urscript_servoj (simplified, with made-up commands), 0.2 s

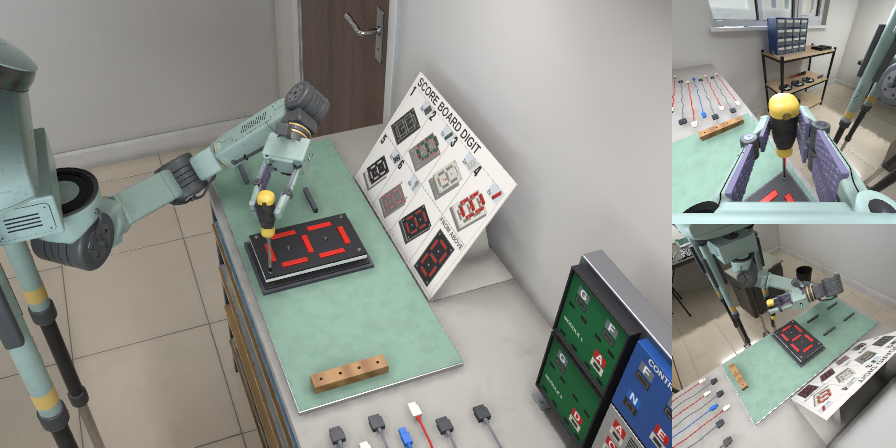R joints -52 67 52 100 33 105 53, 576 -63 217, -57 -76 -32, -80 60 0, 33. Torso joints 619. Base. Camera 333 -1082 1115, 26 69 -67, 94 -34 0
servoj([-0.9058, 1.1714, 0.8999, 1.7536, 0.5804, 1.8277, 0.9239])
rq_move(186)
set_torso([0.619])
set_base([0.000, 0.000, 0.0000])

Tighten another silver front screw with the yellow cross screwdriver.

servoj([-0.9165, 1.1752, 0.8918, 1.7662, 0.5821, 1.8069, 0.9055])
rq_move(205)
set_base([0.000, 0.000, -0.0001])
